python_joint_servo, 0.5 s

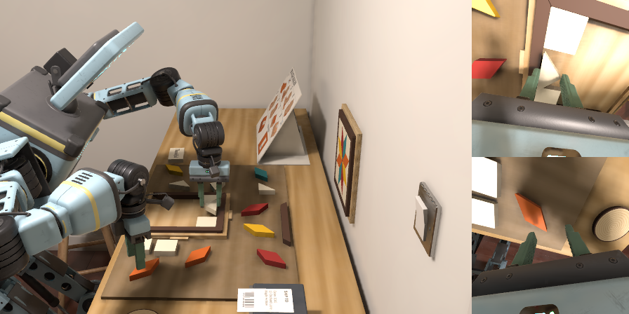R joints 138 80 -95 134 99 -95 26, 368 -343 899, 1 0 -100, 47 -88 0, 52. L joints 141 3 -110 78 -67 76 -24, 533 -27 879, -1 0 -100, -100 4 1, 37. Torso joints 321. Base. Camera 594 -1408 1600, 1 92 -39, 100 -1 -1
right.servo_j([2.408, 1.390, -1.662, 2.333, 1.720, -1.656, 0.452])
right.gripper.move(0.052)
left.servo_j([2.465, 0.056, -1.928, 1.358, -1.166, 1.334, -0.421])
left.gripper.move(0.037)
torso.move(0.321)
base.move(0.000, 0.000, 0.000)

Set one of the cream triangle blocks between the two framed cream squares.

left.servo_j([2.442, 0.052, -1.938, 1.352, -1.182, 1.317, -0.423])
left.gripper.move(0.029)
